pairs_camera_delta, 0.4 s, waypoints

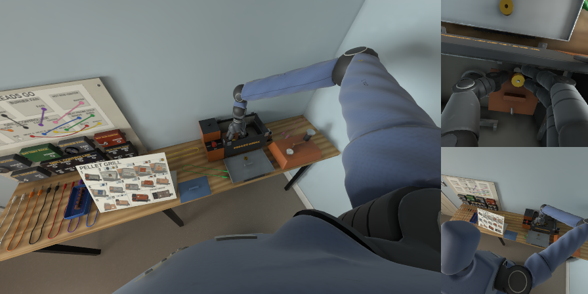R 106 -47 1035, 0 62 79, -92 30 -24, 25, tips 0 -22 176, 15 21 178, -15 29 180. Base. Head -14 52. Camera 854, 0 -62 -79

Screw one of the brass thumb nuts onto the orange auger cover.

position x=-16 y=-7 z=+9 rotation rx=-0.2 ry=-5.1 rz=-6.4 grip=-4 thumb thumb_x=+0 thumb_y=-1 thumb_z=+0 index index_x=+0 index_y=-1 index_z=-1 middle middle_x=+0 middle_y=-9 middle_z=-2 | base forward=+0 left=+0 turn_left=-0.1
